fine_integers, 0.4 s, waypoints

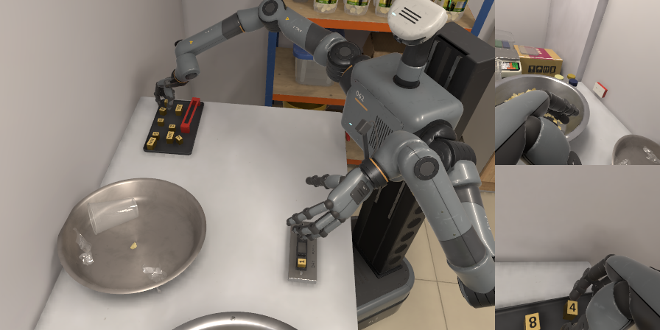R 565 -636 68, 19 10 -98, 34 -94 -3, 17, tips 17 23 124, 26 70 125, 6 44 75, -13 40 67. L 479 221 417, 53 -57 -62, -70 -71 6, 96, tips 17 13 122, 29 -106 123, 6 -107 125, -18 -107 121. Base. Camera 815 662 1109, -29 -62 -73, -91 41 1
56502,-63581,6846,-30104,-5289,-3198,1717,1671,2302,12386,2556,6950,12494,560,4388,7491,-1311,4027,6678,47916,22080,41685,23584,-9293,11007,9600,1685,1263,12196,2906,-10595,12350,560,-10687,12460,-1799,-10703,12098,0,0,0

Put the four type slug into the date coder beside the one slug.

56852,-65745,4658,-29843,-6451,-3222,1768,1673,2338,12386,2543,7008,12494,560,4338,7514,-1314,4043,6666,47916,22081,41689,23582,-9297,11004,9600,1683,1261,12197,2905,-10594,12350,560,-10686,12460,-1800,-10705,12098,1,0,-1
